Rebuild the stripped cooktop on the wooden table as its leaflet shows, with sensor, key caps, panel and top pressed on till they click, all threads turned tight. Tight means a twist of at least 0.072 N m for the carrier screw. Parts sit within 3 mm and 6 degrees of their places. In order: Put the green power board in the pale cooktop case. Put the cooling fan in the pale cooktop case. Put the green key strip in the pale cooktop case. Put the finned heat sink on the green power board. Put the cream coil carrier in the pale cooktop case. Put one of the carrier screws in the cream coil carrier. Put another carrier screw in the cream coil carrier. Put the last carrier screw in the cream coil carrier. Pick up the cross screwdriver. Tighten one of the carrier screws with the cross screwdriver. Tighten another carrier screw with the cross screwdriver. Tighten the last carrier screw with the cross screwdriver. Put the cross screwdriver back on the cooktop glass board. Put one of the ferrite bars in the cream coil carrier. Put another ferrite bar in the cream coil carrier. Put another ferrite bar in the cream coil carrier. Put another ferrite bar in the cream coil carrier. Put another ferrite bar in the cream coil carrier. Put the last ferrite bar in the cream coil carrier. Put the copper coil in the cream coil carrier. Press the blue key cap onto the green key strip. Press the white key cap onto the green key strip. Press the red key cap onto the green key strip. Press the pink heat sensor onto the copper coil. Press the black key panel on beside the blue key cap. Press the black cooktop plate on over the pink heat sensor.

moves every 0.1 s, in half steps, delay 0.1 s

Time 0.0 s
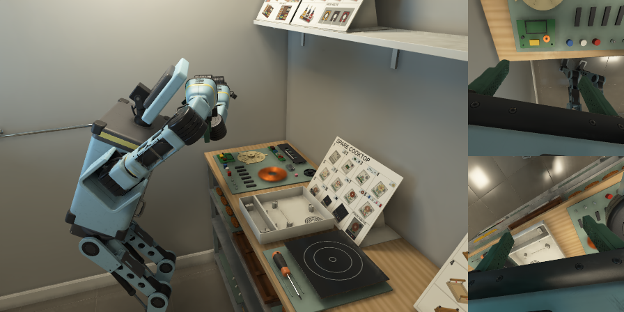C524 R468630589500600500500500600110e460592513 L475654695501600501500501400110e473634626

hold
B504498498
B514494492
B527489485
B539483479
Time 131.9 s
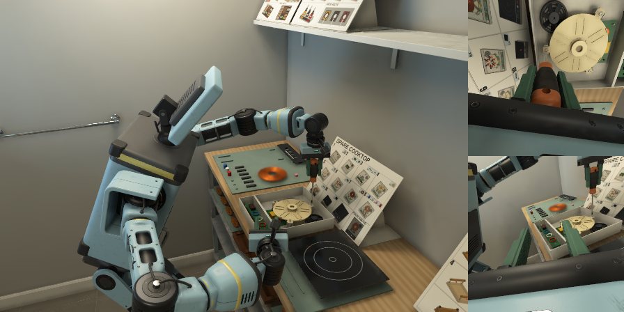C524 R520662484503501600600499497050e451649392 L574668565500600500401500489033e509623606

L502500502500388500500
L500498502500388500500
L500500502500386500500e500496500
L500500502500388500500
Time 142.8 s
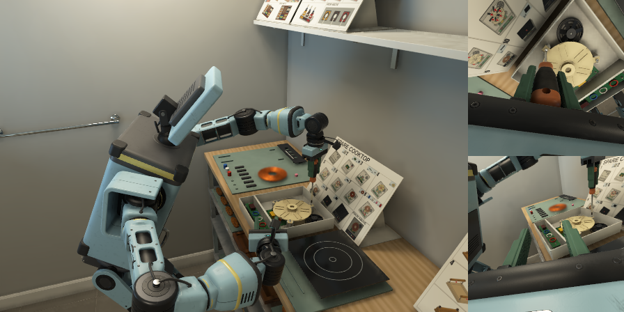C524 R520662484503501600600499497050e451648391 L574668566500600500437500422033e509622606

L500500502500388500500e500494502
L500500502500386500500
Re502498500 L500500502498388500500e498492502
L498502502498388500500
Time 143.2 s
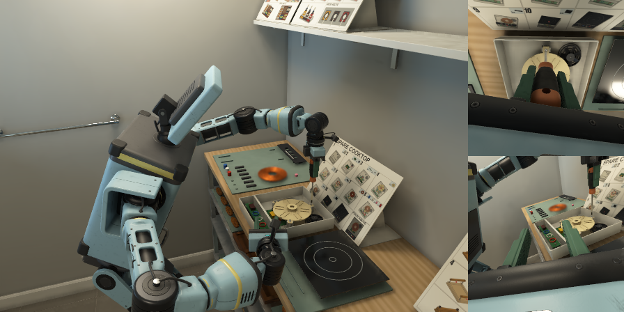C524 R520661484503501600600499497050e451648392 L574667566500600501519501402033e508621606

L498496502500386500500
L498496502500386500500e496490502
Re498508500 L498500500500386500500
L498500500500388500500
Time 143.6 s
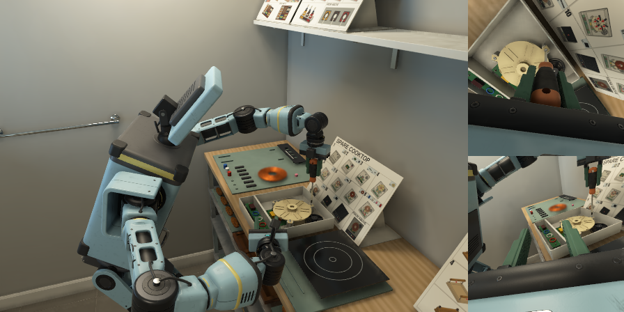C524 R520661484503501600600499497050e451648391 L574668567500600501587500451033e508620607

L496502500500388500500e498492502
L498498500500388500500
L498498500500412500500
L498502500500458500500
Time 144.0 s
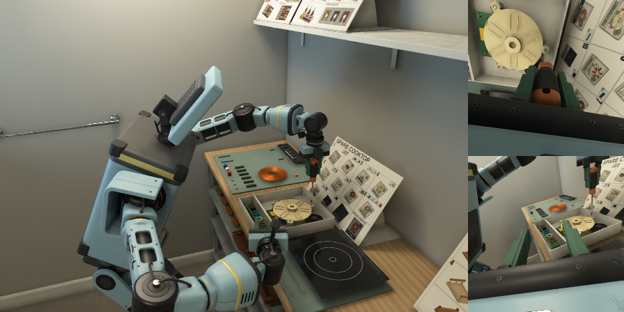C524 R520661484503501600600499497050e451649391 L573667567500600501594500534033e508618607

L500500500
hold
hold
L500510498
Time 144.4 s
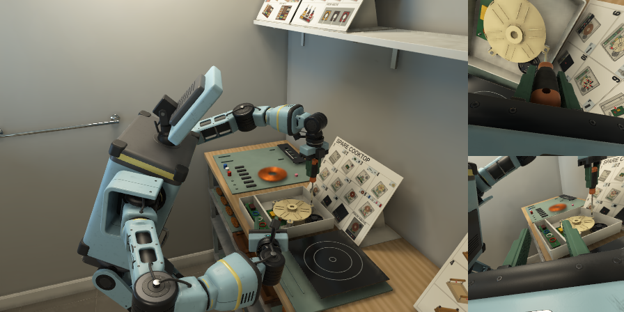C524 R520662484503501600600499497050e451649391 L573668567500600501586500551033e507618607

L500518498500508500500
L500512500500548500500e500502502
L502504502498590500500e502502502
L502504500500606500500
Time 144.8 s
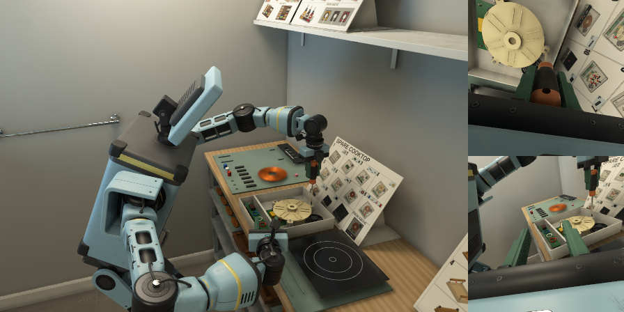C524 R520662484503501600600499497050e451649391 L573670567500600501596500528033e508619607

L504504500500612500500
L504504500500612500500
L502504500500612500500e504508500
L502504500500612500500
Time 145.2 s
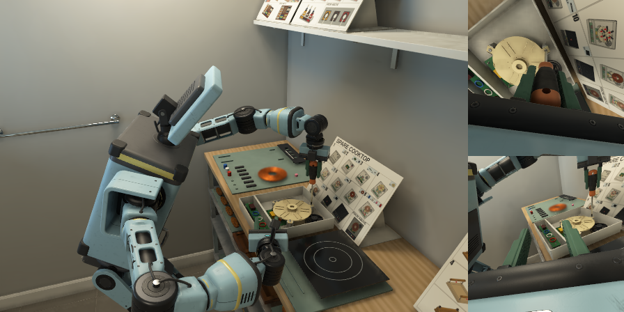C524 R520662484503501600600499497050e451649391 L573670567500600500585500447033e508621607

L502504498500612500500e504506498
L502504498500614500500
L502504498500614500500e502504498
L500504498500612500500
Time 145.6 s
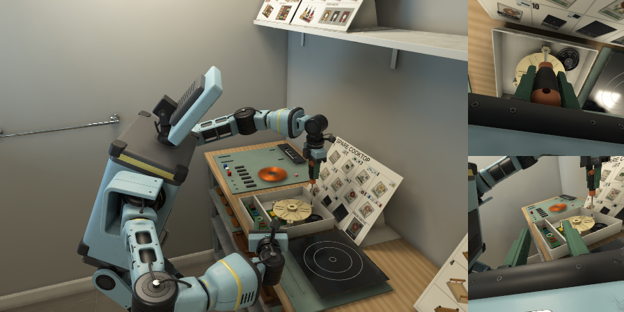C524 R520662484503501600600499497050e451649391 L574670566500600500515500401033e509622607

L500504498500616500500
L500502498500618500500e502504498
L500502498500616500500
L498502498502616500500
